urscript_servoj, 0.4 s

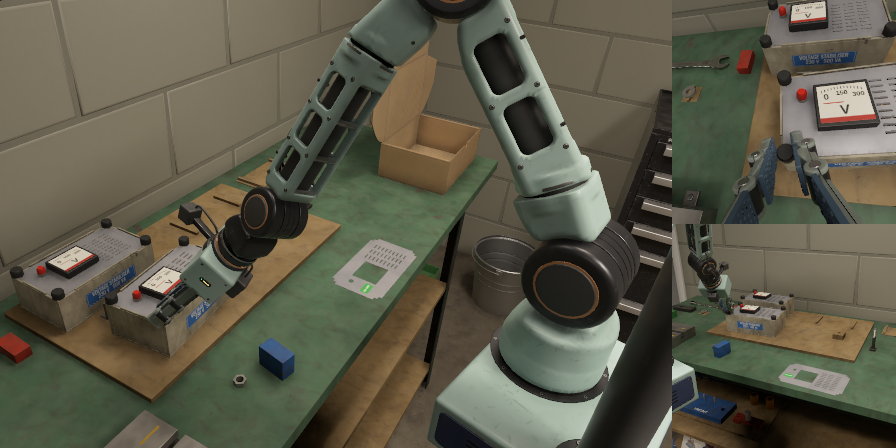R joints -3 31 29 126 32 -19 139, 526 270 109, 57 32 -76, 49 -87 -1, 19. Torso joints 397. Base. Camera -85 584 691, 55 -64 -53, -74 -67 5
servoj([-0.0525, 0.5478, 0.4988, 2.2055, 0.5566, -0.3256, 2.4275])
rq_move(221)
set_torso([0.397])
set_base([0.000, 0.000, 0.0000])

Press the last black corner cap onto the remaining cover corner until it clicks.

servoj([-0.0408, 0.5438, 0.5113, 2.2098, 0.5476, -0.3301, 2.4355])
rq_move(255)
set_torso([0.398])
set_base([0.000, 0.000, 0.0001])
